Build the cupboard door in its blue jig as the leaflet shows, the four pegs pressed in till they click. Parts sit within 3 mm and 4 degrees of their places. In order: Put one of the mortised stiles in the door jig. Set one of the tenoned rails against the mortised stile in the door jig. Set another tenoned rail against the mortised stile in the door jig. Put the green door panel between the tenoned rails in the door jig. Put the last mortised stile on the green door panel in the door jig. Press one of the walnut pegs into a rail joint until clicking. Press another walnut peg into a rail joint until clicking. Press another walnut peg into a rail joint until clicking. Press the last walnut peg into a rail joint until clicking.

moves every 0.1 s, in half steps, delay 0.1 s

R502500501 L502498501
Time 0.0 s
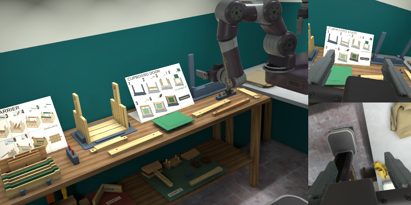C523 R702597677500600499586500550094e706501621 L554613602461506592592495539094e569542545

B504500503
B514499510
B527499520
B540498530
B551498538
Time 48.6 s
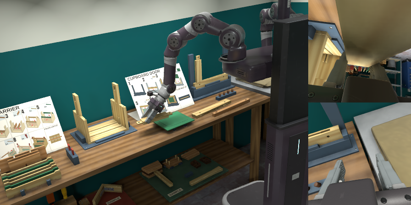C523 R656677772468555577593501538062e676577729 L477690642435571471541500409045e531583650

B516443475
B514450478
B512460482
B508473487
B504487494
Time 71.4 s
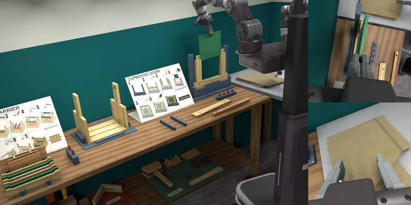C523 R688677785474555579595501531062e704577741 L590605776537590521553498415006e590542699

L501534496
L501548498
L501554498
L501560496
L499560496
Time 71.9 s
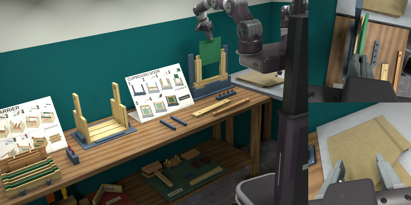C523 R688677785474555579595501531062e704577741 L590618776536591520553498415006e590547701

L499560496
L499560496
L501560496
L501558498
L501552496
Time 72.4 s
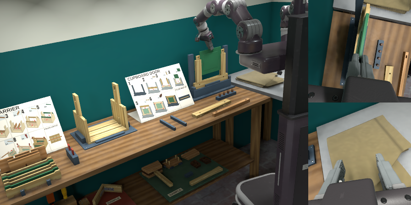C523 R688677785474555579595501531062e704577741 L590635776536591521553498415006e589556703

L499544496
L499532496
L499522496
L501514496
L501508498
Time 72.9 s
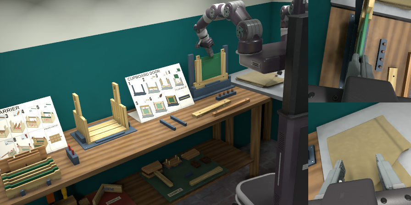C523 R688677785474555579595501531062e704577741 L590644776536591521553498415006e589561705

hold
hold
hold
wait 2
L501502496500500500521
L501500496
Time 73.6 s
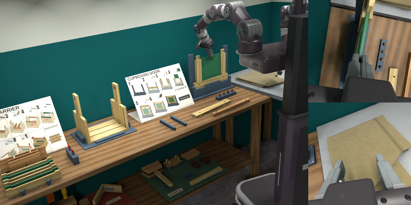C523 R688677785474555579595501531062e704577741 L590644776536591521553498415007e589561705

hold
hold
hold
R487500488494506500508 L499488496
R467504476485512500500 L501476496
R439508459475522499500 L502458494
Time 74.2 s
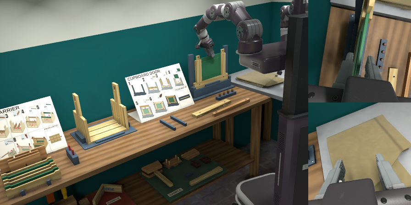C523 R685678783477559577596503527062e699575741 L591642776536591521553498415027e589560704

R418510447466530501500 L500450492
R402508436461534505500 L500454492
R395504430458536509500 L500468494
R391502429457536511500 L501482496
R389500430456536514500
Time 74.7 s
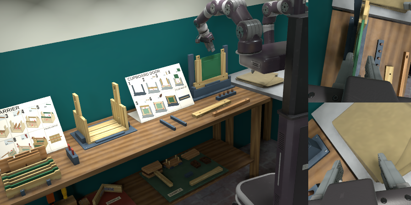C523 R661680767494582558599511495070e666564731 L591633775536591521553498415027e589553703

R387498430455536518500
R388496428454534522500
R388496426453532524500 Le500516500
R392498427455530525500
R407500440462524522500
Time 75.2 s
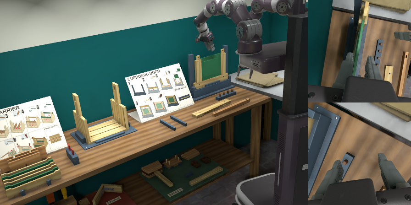C523 R634680750493596527591518462070e651558720 L591633775537591521553498415027e590555702

R428500452469516520500
R443502459472514517500
R443502459472514517500
R429510442465518521500
R412518424455522526500
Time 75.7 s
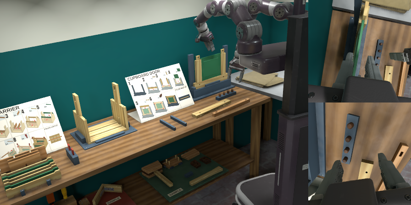C523 R616681737479598503580518442070e646561718 L591633775537591521553498415027e590554702

R409526419449522531500
R417534422449520533500
R433542430449518533500
R448544441451514532500
R468536459463510527500
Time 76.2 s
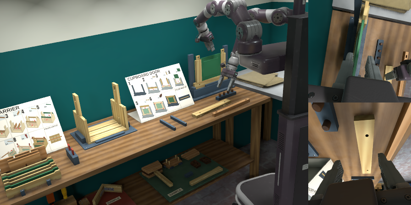C523 R595690717454582467564505423070e643582718 L590633775537591521553498415027e590554702

R484524477476506518500
R496512491488502511500
hold
R504500501499500502500
hold
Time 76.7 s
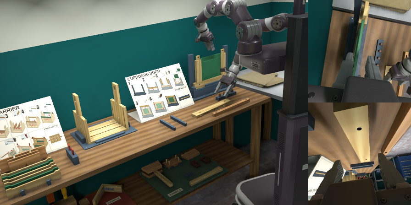C523 R591694713444571457561500420070e645590719 L591633775537591521553498415027e590554702

hold
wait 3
L504498499
hold
hold
hold
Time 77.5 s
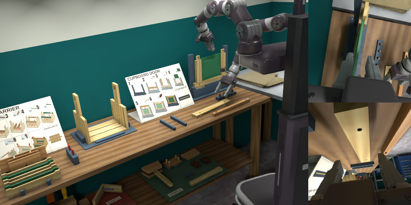C523 R591695713444571457561500420070e645590719 L591633775537591521553498415027e590555702

R501506496
R500514494
R499528489
R497536489
R497540489
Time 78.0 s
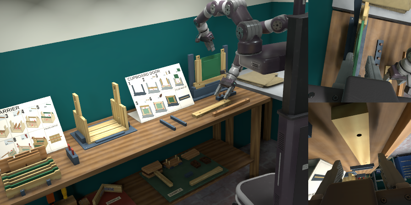C523 R590700711444571457561500421070e645596717 L591633775537591521553498415027e590555702

R496538491
R496534491
R496528493
R497518495
R499512498
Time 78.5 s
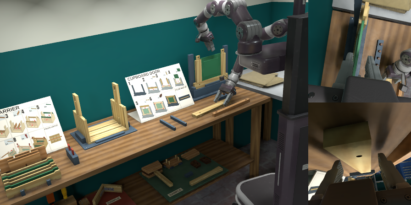C523 R589709709444571457561500421070e646606714 L591633775537591521553498415027e590555702

R501506498500500500500
R502500499
hold
R502498499500500500460
R502498499500500500460
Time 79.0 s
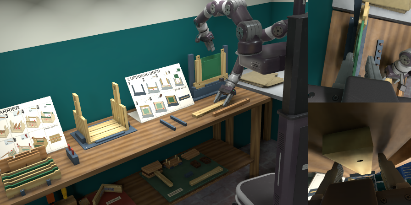C523 R589710709444571457561500421044e646608714 L591633775537591521553498415027e590555702

R502498499500500500460
R502496499500500500490
R502496499500500500490
R502498499502500501490
hold
hold
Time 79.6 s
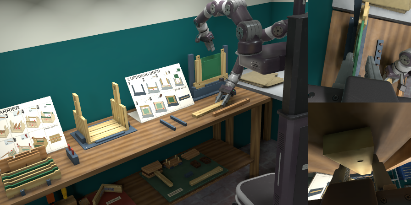C523 R589710709444571457561500421045e646607714 L591633775537591521553498415027e590555702

R502498499500500500500
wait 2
R502490499 L499500483495498494524
R502480499 L492504462489492488500
R500464500501498502500 L480508434478486477500
R501448502503498503500 L472512409470484466500
